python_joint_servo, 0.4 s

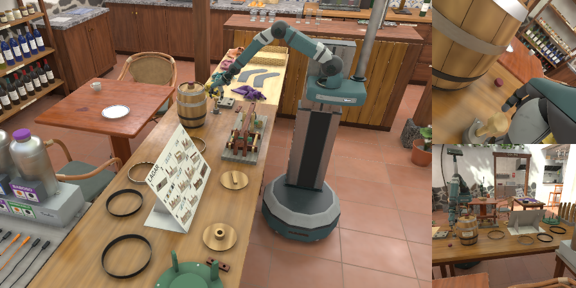R joints 97 56 86 1 0, -6 -659 115, 0 1 -100, -12 -99 -1, 32, tips 16 14 124, 15 80 125, 7 43 74. Torso joints 758. Base. Camera 1801 -205 1049, -79 -20 -57, -25 97 0
arm.servo_j([1.694, 0.975, 1.506, 0.020, 0.000])
arm.gripper.move(0.032)
arm.move_thumb(0.016, 0.014, 0.124)
arm.move_index(0.015, 0.080, 0.125)
arm.move_middle(0.007, 0.043, 0.074)
torso.move(0.758)
base.move(0.000, 0.000, 0.000)

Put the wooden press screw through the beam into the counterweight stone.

arm.servo_j([1.693, 0.983, 1.503, 0.014, 0.001])
arm.gripper.move(0.030)
arm.move_thumb(0.016, 0.017, 0.124)
arm.move_index(0.015, 0.077, 0.125)
